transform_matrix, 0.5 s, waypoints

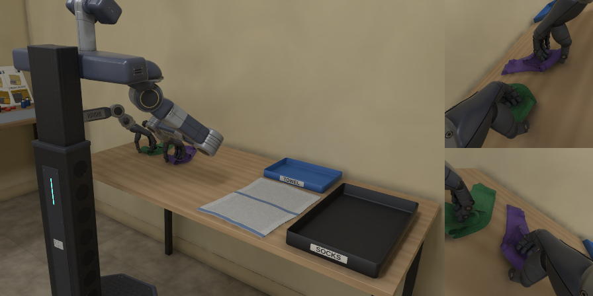R 442 -61 20, 8 9 -99, 98 -19 6, 42, tips 15 18 124, 21 75 126, 4 75 125, -13 76 121, -28 78 110. L 469 115 20, -2 -12 -99, -76 65 -6, 41, tips 15 -18 125, 21 -74 125, 4 -74 124, -12 -76 121, -28 -78 109. Base. Camera -1000 -1082 661, 84 44 -32, 47 -88 3
right matrix: 0.185 0.979 0.081 0.442 0.977 -0.192 0.092 -0.061 0.106 0.062 -0.992 0.020; gripper: 0.042; thumb: 0.015 0.018 0.124; index: 0.021 0.075 0.126; middle: 0.004 0.075 0.125; ring: -0.013 0.076 0.121; little: -0.028 0.078 0.110
left matrix: -0.654 -0.756 -0.018 0.469 -0.750 0.651 -0.117 0.115 0.100 -0.063 -0.993 0.020; gripper: 0.041; thumb: 0.015 -0.018 0.125; index: 0.021 -0.074 0.125; middle: 0.004 -0.074 0.124; ring: -0.012 -0.076 0.121; little: -0.028 -0.078 0.109
base: 0.000 0.000 0.000

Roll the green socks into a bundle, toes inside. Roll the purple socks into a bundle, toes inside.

right matrix: 0.186 0.980 0.073 0.443 0.977 -0.193 0.092 -0.061 0.104 0.054 -0.993 0.017; gripper: 0.028; thumb: 0.015 0.026 0.124; index: 0.021 0.067 0.126; middle: 0.004 0.068 0.125; ring: -0.013 0.070 0.121; little: -0.028 0.072 0.110
left matrix: -0.652 -0.757 -0.027 0.469 -0.751 0.651 -0.111 0.116 0.102 -0.052 -0.993 0.015; gripper: 0.028; thumb: 0.015 -0.027 0.125; index: 0.021 -0.066 0.126; middle: 0.004 -0.069 0.126; ring: -0.012 -0.069 0.122; little: -0.028 -0.072 0.109
